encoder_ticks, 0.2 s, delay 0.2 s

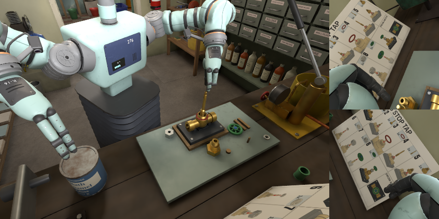R joints 39 137 -26 116 139 -58 32, 393 -407 294, 0 0 -100, 100 0 0, 81, tips 13 -10 103, 18 89 104, 3 90 105. L joints 98 48 -62 101 109 -80 49, 487 -5 231, 0 0 -100, -62 78 0, 10, tips 12 -23 105, 12 -55 106, 5 -36 62. Torso joints 260. Base. Camera 679 -439 533, -49 58 -66, 77 63 -2
2497,3604,1757,3372,3633,1391,2408,81,13,-10,103,18,89,104,3,90,105,3159,2592,1342,3196,3293,1140,2603,10,12,-23,105,12,-55,106,5,-36,62,260,0,0,2048

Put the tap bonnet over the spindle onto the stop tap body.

2498,3604,1757,3372,3633,1391,2408,81,13,-10,103,18,89,104,3,90,105,3159,2592,1342,3198,3292,1140,2606,27,12,-9,106,14,-72,107,5,-42,81,260,0,0,2048
